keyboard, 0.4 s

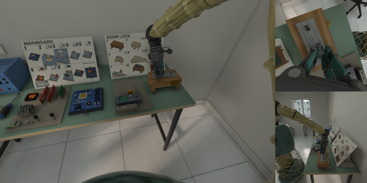R 137 428 637, 23 97 -12, -43 -1 -90, 15. Camera 1342, 0 68 73, 100 0 0

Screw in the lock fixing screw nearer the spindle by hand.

> d3 r31 w1 q26
